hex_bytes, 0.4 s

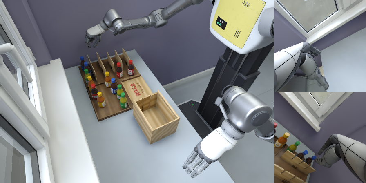R -285 727 1001, -29 95 10, -88 -23 -41, 4, tips 16 36 134, 17 65 136, 7 47 81, -11 43 71. L 216 631 246, 0 100 0, 81 0 58, 104, tips 9 10 133, 25 -112 135, 7 -113 135, -11 -113 131. Base. Camera 964, 0 76 65, 100 0 0

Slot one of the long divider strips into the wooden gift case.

84F7F9B4D800800800F67800800800800800800800800800800800800800800800800800800000800800800800800800800800800800800800800800800
